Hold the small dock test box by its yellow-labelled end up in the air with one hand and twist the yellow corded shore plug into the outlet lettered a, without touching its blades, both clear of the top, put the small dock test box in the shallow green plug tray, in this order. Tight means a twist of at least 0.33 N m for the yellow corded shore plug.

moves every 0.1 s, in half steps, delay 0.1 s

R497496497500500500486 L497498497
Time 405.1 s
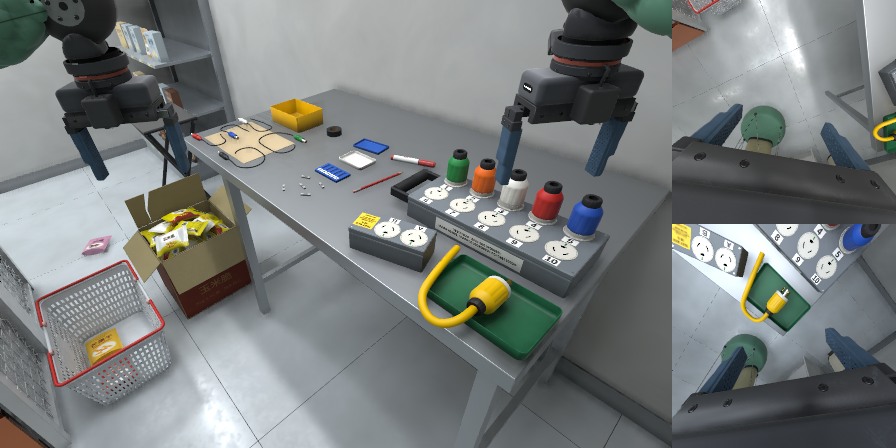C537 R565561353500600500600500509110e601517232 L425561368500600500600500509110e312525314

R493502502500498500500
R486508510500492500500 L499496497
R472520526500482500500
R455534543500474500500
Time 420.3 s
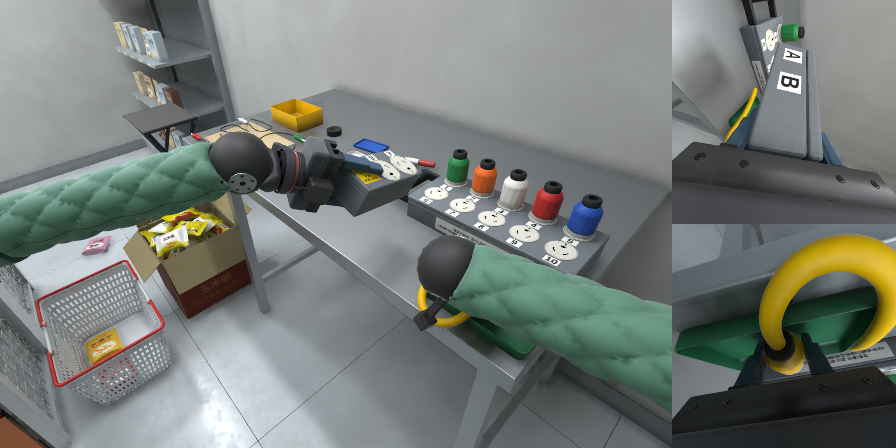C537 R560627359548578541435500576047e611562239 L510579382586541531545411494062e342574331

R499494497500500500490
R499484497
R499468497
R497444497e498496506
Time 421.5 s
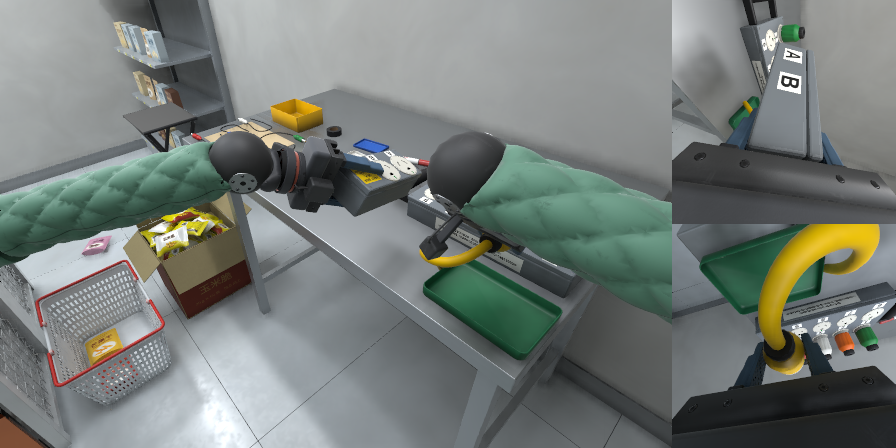C537 R559589359546579541437497578047e611558237 L510579382585541532545411495062e342574331

R478434539523544544500 L509488486491486497500
R474444550526556554500 L514484484489484496500
R469448557526564558500 L515482482487482495500
R467450558525566560500 L516480480487480495500
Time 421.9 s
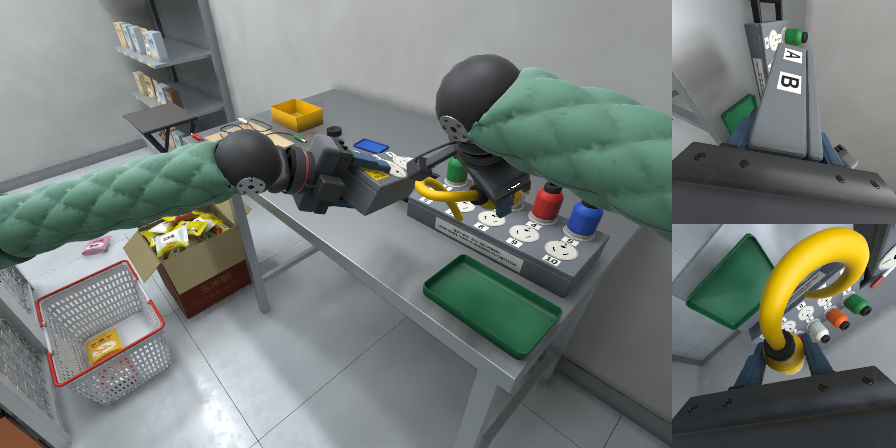C537 R555577369534585540473468591047e608548243 L513577380582543537544410507062e345574331

R467450558520568562500 L516480478487480495500
R467450556516570563500e475462546 L516478478487480495500e539502503
R470450555512570562500e475468546 L516480480489480496500e537500504
R469450557506572560500e472466549 L516482480489480494500e540504501
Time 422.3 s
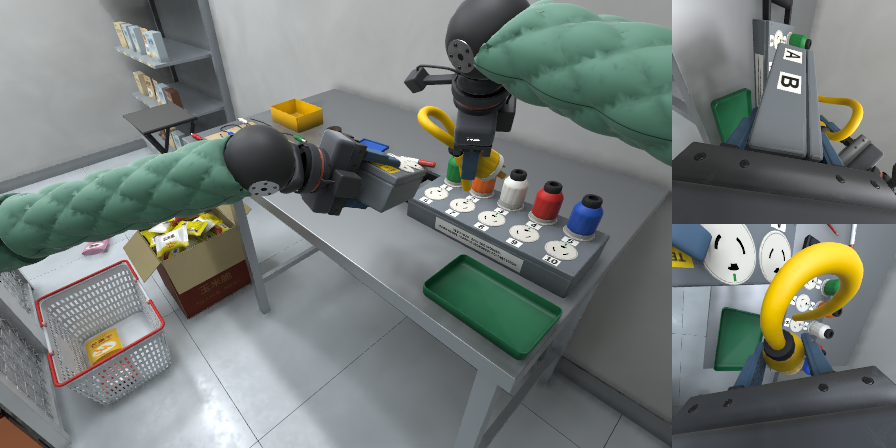C537 R548568381514591539535459584047e604538250 L517574376577545545539411523062e351574332

R467448556502574560500 L516484480487480493500
R467450556498572559500 L515482482487480493500
R467448556494574559500 L516480478489480494500
R469450553489570555500 L516480480491480495500
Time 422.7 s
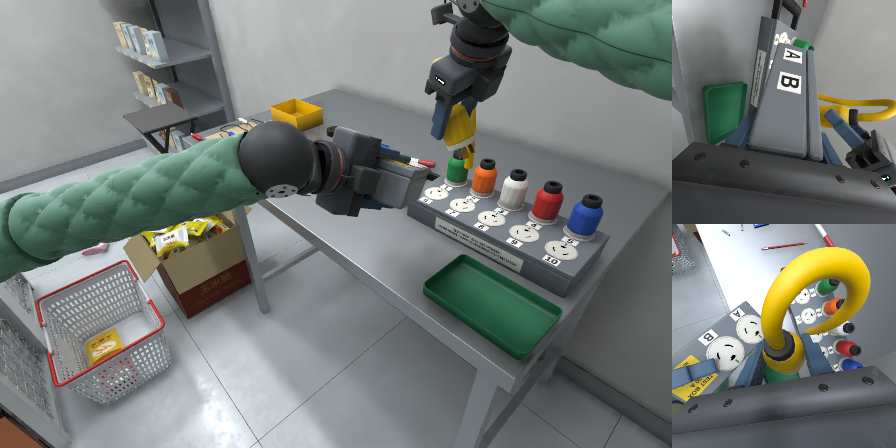C537 R542558394494593536586486550047e598530259 L521572373572547551532413537062e358574332

R469456546488566551500e467480552 L516482480492482493500
R472474532489554543500 L510484484492486493500
R476496515489538530500 L507488487495490496500
R481516493494522517500 L503490492499494497500
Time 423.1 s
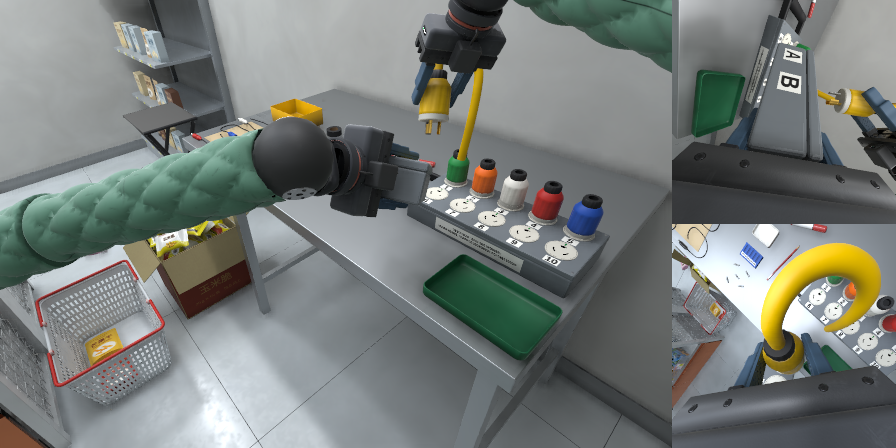C537 R536552403477591534597521508047e592525267 L524569370567549556523414546062e365575332

R484530479
R489530477
R490522481500500500500
R493512489
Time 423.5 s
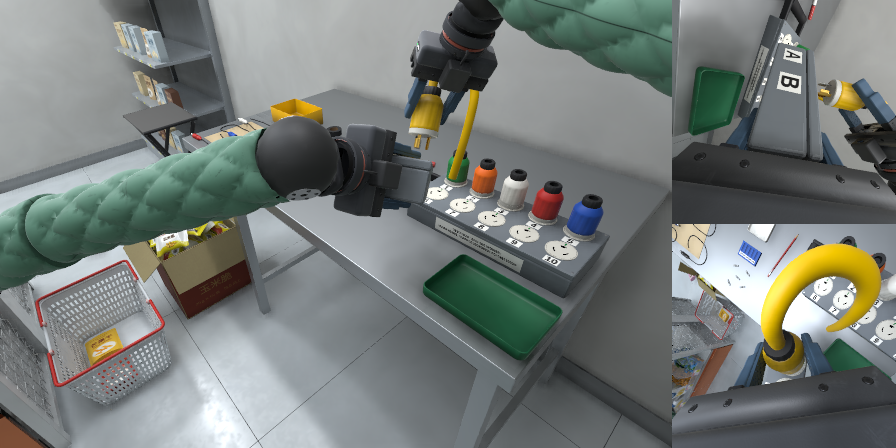C537 R533558400475591534597526502047e594527265 L524569369566548557522415547062e366575332

R494506492
hold
hold
hold
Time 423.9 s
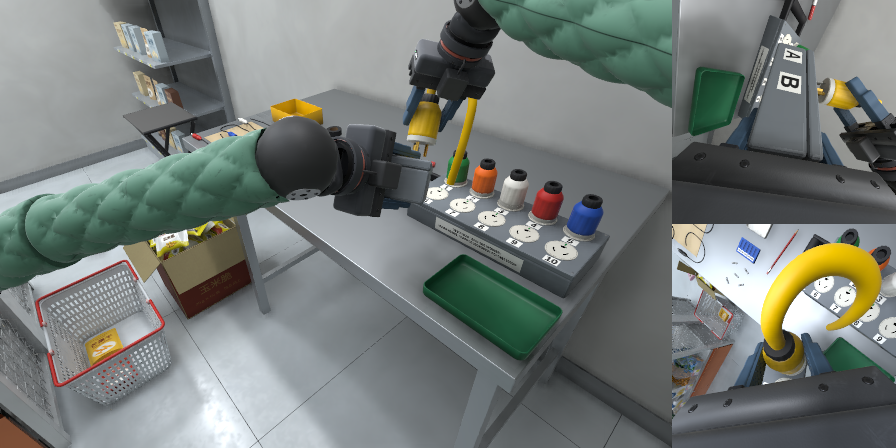C537 R533560399475591534597526501047e595529264 L524569369566549557522415547062e366575332

hold
hold
R499494496 L499492496
hold
hold
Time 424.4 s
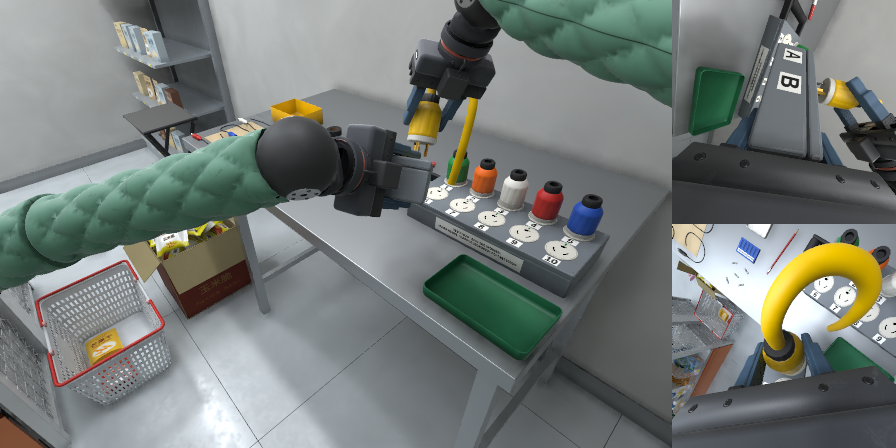C537 R533560399475591534597526501047e595529264 L524569369566549557522415547062e366575332

hold
hold
hold
R497500497
R497504497502498501500 L497494497
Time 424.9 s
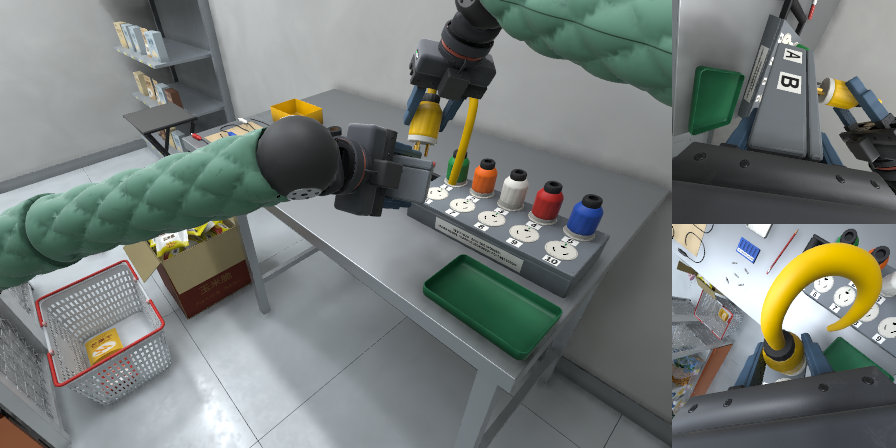C537 R533560399475591534597526501047e595529264 L524569369566549557522415547062e366575332

R495506496
R496502494
R496500492502500501500
R496500492
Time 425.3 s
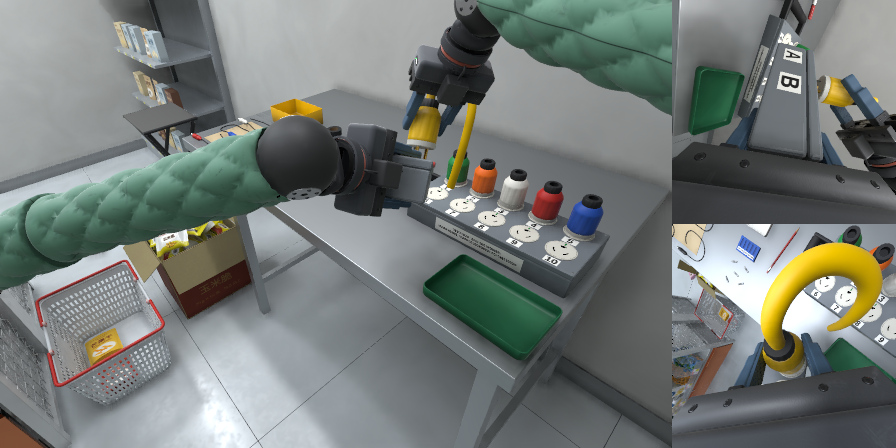C537 R533562399474590534596527502047e595530264 L524569369566549557522415547062e366575332

R496502492
R496502492
R496502492
R496504492
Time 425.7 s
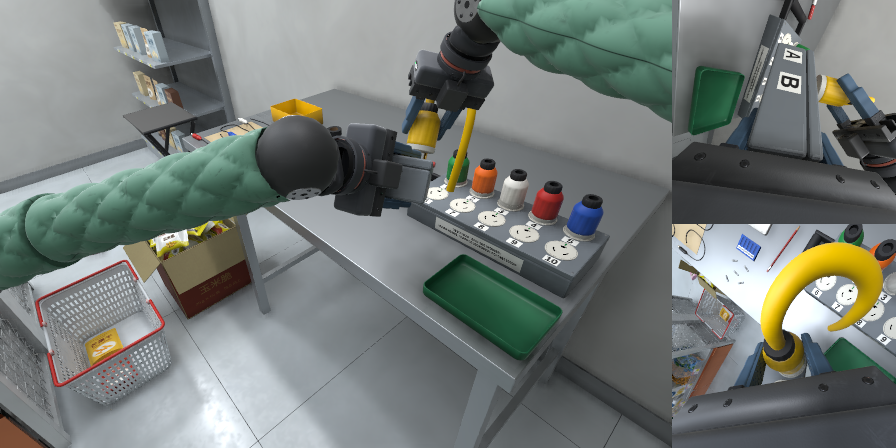C537 R532564398474590535596527502047e596531263 L524569369566549557522415547062e366575332

R494504492
R494504492
hold
R498498495
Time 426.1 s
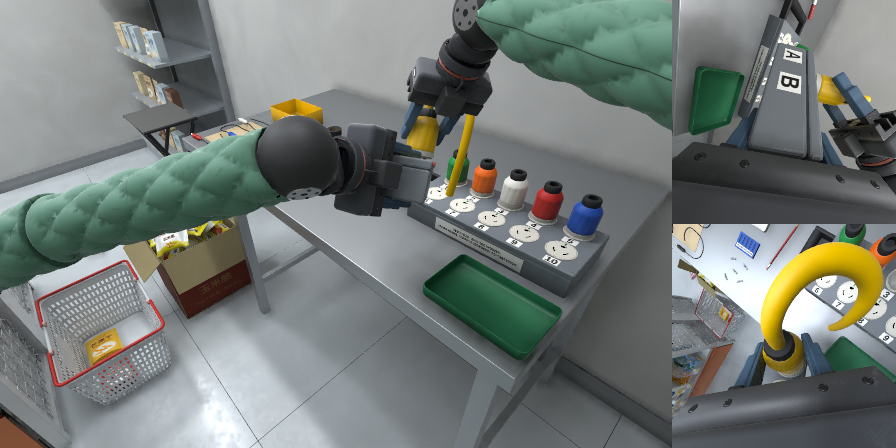C537 R532566397474590535596527502047e597531262 L524569369566549557522415547062e366575332

hold
hold
R497496497 L497494497504500499500
R498498495 L498492499505500498500e504504499
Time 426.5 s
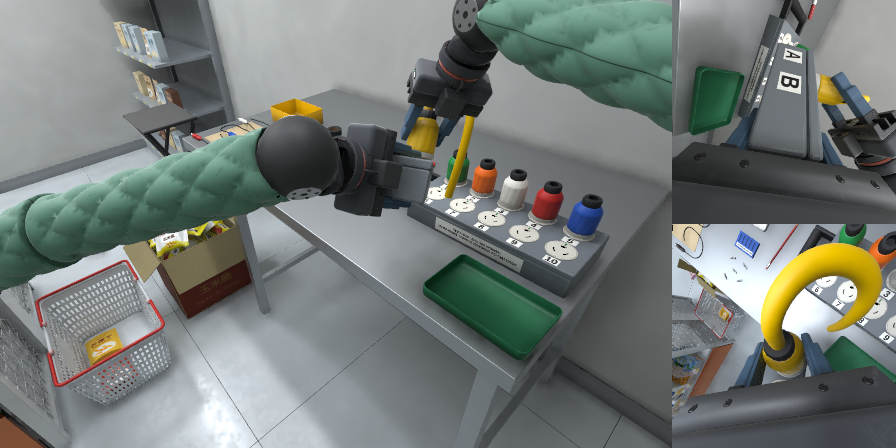C537 R532566397474590535596527502047e597532262 L524569369566548557522415547062e366575332

R496500494499500497500e495506515 L498492499508500496500e506502500
R496500494e495506515 L498490499508500496500e506504500
R494504492 L497488501510500497500
R494502492 L499486502510500495500
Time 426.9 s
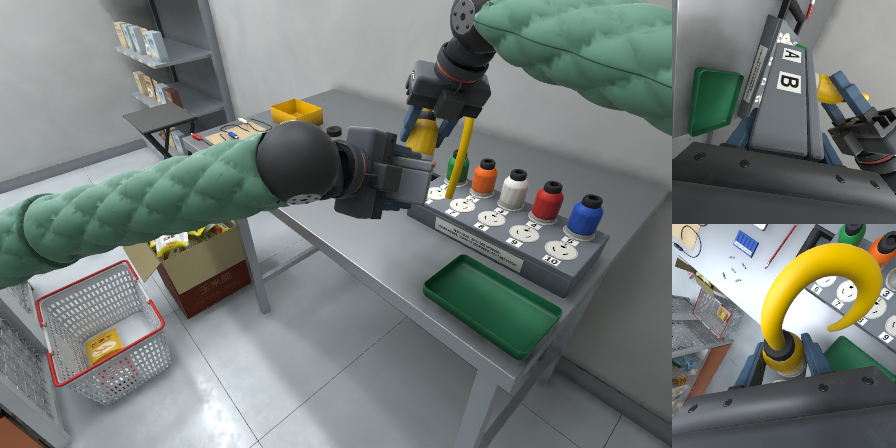C537 R532567397475590535597526502047e597532262 L524569369567547558522414545062e365574332

R494504492498500499500 L499488504510500495500
R494506492 L501484504512500496500
L500484506512502496500
R494506492 L501482504513500494500
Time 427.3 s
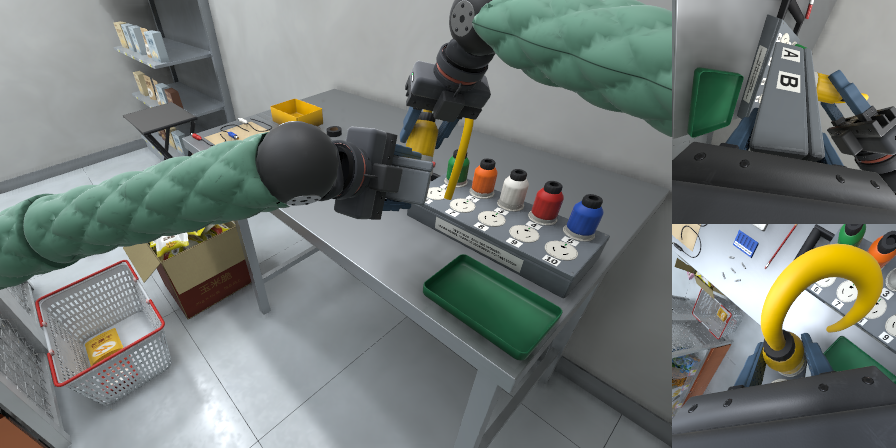C537 R532567396475590535597526503047e597532262 L524569369566547558522413545062e365574332

hold
hold
L500482506
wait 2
R494508492496500501500
R494510492494500500500
R493512489491500501500 L500482506515500495500
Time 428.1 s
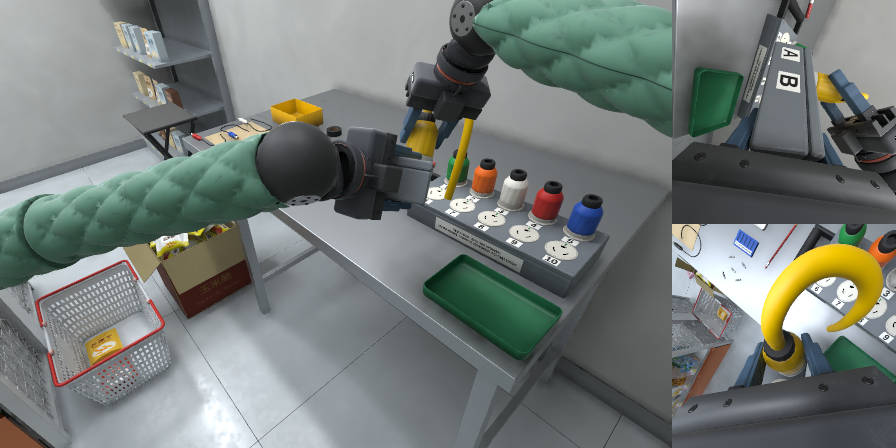C537 R531567396475590535597526503047e597533262 L524569369567547558522413545062e365574332

R493514489 L499480508
R493512491494502500500
R494512492
hold
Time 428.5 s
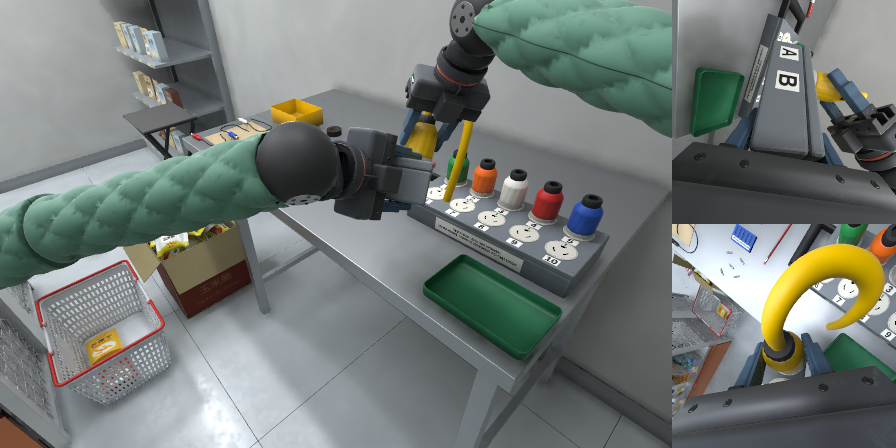C537 R531568396474591532596527502047e597532263 L524569368567547557523414545063e365574332

hold
hold
R493510491494498498500
R493512491492498499500
R491514490492496499500
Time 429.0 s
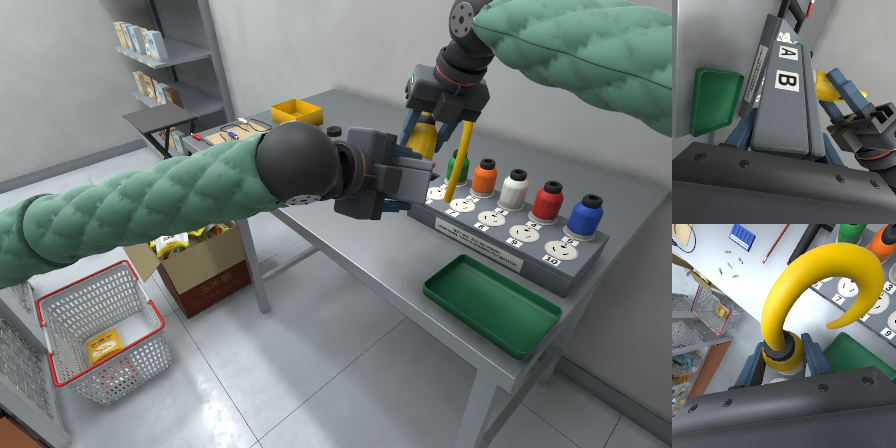C537 R531568396474592531596527501047e596532263 L524569368567547557523414545064e365574332

R493516489492498499500
R493514489492498499500
R493512489 L500478511
R493510489494498498500
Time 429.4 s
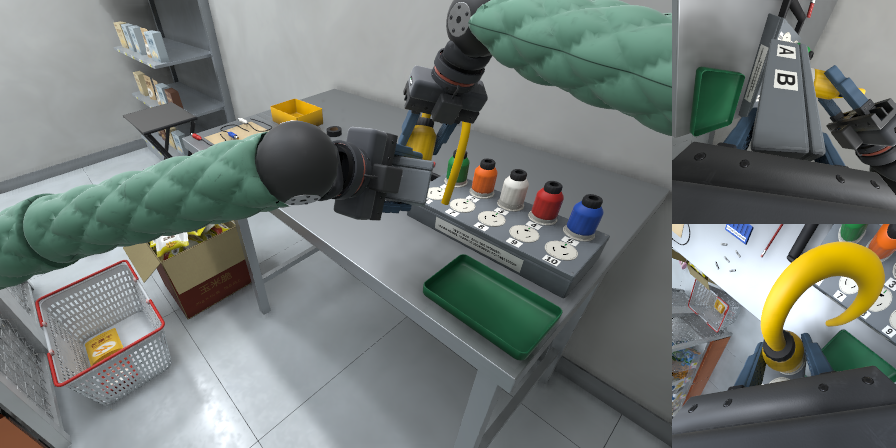C537 R531570396474593527596527501047e596531265 L524569368567548557523414545065e365574332

hold
hold
R493512489496498499500
R493514489494496500500
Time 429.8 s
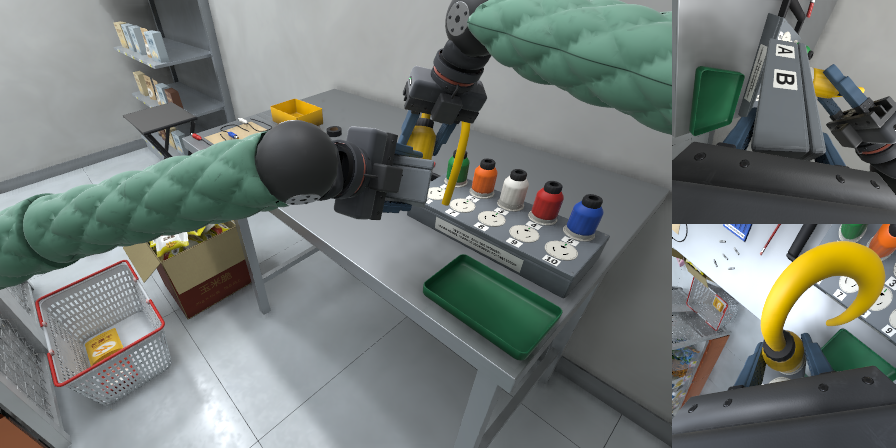C537 R531570396474593526596527502047e595531265 L524569368567547557523414545066e365574332

R491514488492496499500
R491514488491496497500
R491514488492496497500
R491512488494498498500
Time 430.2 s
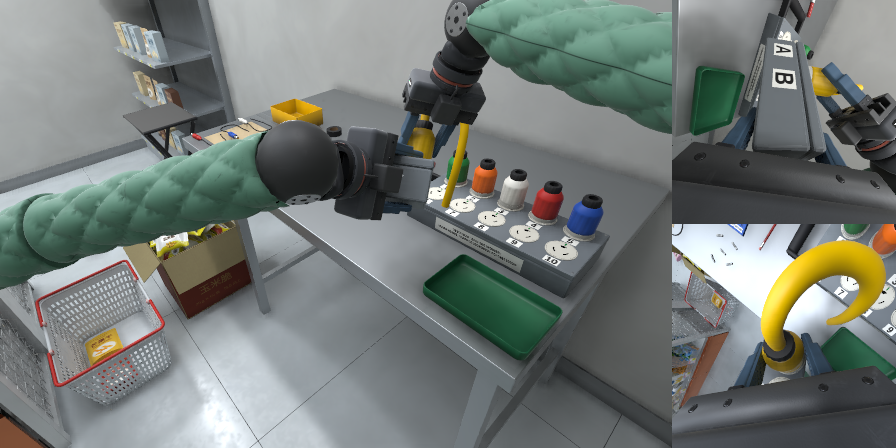C537 R531571396473594522596527502047e594530267 L525569368567548557523414545067e366574332

hold
R494508487496498499500
hold
hold
R494508492496498499500
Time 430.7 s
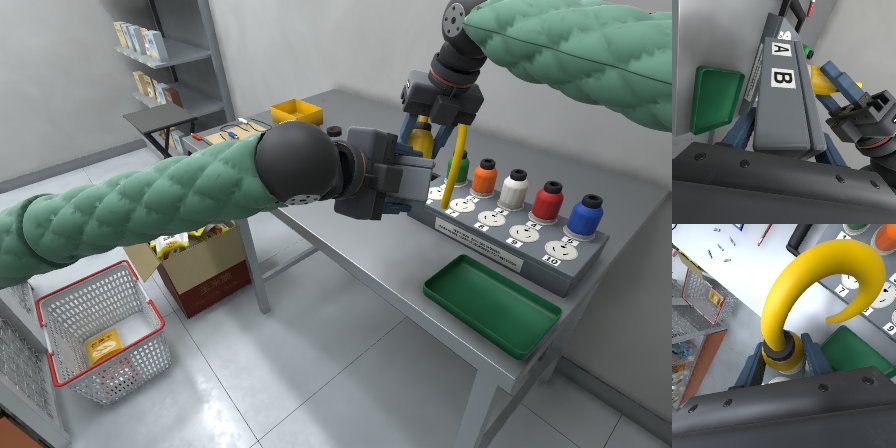C537 R530572396473594520596527502047e594530267 L524569368567547557523414545068e365574332

R496508492494498500500
R496510494492496499500
R496510494490496499500
R496508494492496499500
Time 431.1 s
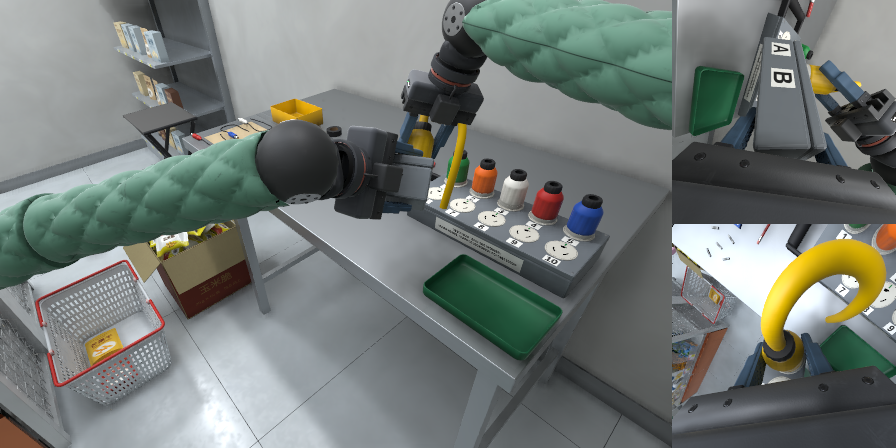C537 R530572396473595518596527503047e593529269 L525569368567547557522414545069e366574332

R496508494494496500500
R496506492494498500500
R496506492
hold
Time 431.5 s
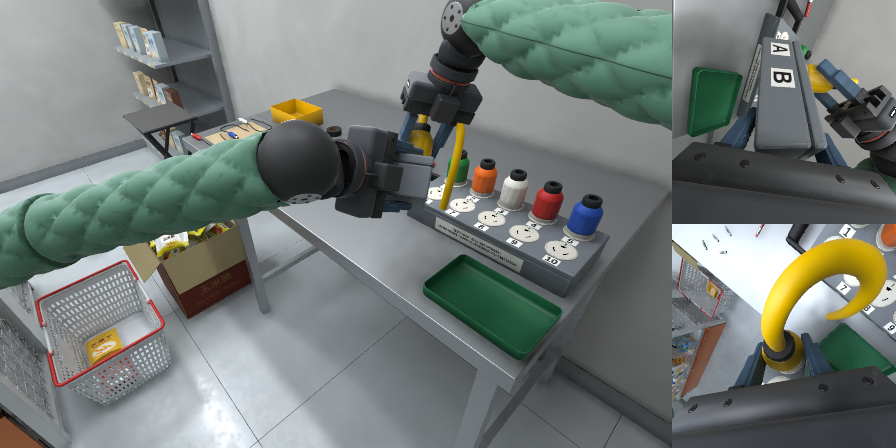C537 R530573396472595513596527503047e592529271 L525568369567546558522413544069e366574332

hold
R498502495498508493500
R498502495496516488500
R496502494493520483500 L497486503
